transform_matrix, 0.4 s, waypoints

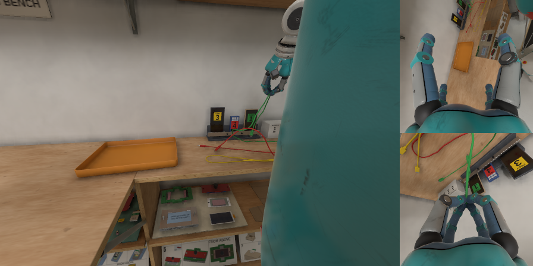R 184 -649 255, 22 -47 -86, 62 -61 49, 3, tips 0 -8 121, 8 0 122, 0 8 122, -8 0 122. L 343 41 443, 6 -83 -55, -100 -2 -9, 126, tips 0 73 123, 73 0 123, 0 -73 123, -73 0 123. Base. Head -57 20. Camera 126 -78 280, 51 -79 -34, -84 -54 0
right matrix: 0.752 0.623 0.215 0.184 0.639 -0.608 -0.471 -0.649 -0.162 0.492 -0.856 0.255; gripper: 0.003; thumb: 0.000 -0.008 0.121; index: 0.008 0.000 0.122; middle: 0.000 0.008 0.122; ring: -0.008 0.000 0.122
left matrix: -0.065 -0.996 0.065 0.343 -0.554 -0.018 -0.833 0.041 0.830 -0.090 -0.550 0.443; gripper: 0.126; thumb: 0.000 0.073 0.123; index: 0.073 0.000 0.123; middle: 0.000 -0.073 0.123; ring: -0.073 0.000 0.123
base: 0.000 0.000 0.000
head: -1.001 0.350

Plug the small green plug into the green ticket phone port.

right matrix: 0.752 0.623 0.215 0.184 0.639 -0.608 -0.471 -0.649 -0.163 0.491 -0.856 0.255; gripper: 0.000; thumb: 0.000 -0.002 0.119; index: -0.004 0.000 0.115; middle: 0.000 -0.004 0.116; ring: 0.005 0.000 0.115
left matrix: -0.066 -0.996 0.065 0.343 -0.554 -0.018 -0.833 0.041 0.830 -0.091 -0.550 0.443
base: 0.001 0.000 0.001
